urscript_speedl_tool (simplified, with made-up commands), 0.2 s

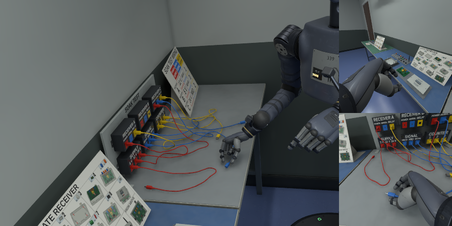R 110 927 1415, -34 74 -58, -86 0 51, 13, tips 15 27 125, 15 66 126, 6 44 74, -10 40 66, -21 39 60. L 251 569 902, -61 75 27, 59 21 78, 11, tips 15 -28 124, 15 -65 126, 6 -43 74, -10 -40 66, -22 -39 59. Base. Camera 953, -6 43 90, 99 15 0

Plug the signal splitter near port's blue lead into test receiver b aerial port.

right: speedl(in_tool([-0.030, -0.002, 0.043, -0.01, 0.00, 0.01]), a=5)
right: rq_move(221)
right: set_thumb([0.000, 0.000, 0.000])
right: set_index([0.000, 0.000, 0.000])
right: set_middle([0.000, 0.000, 0.000])
right: set_ring([0.000, 0.000, 0.000])
right: set_little([0.000, 0.000, 0.000])
left: speedl(in_tool([0.000, 0.000, 0.000, 0.00, 0.00, 0.00]), a=5)
left: rq_move(226)
left: set_thumb([0.000, 0.000, 0.000])
left: set_index([0.000, 0.000, 0.000])
left: set_middle([0.000, 0.000, 0.000])
left: set_ring([0.000, 0.000, 0.000])
left: set_little([0.000, 0.000, 0.000])
set_base([0.000, 0.000, 0.00])
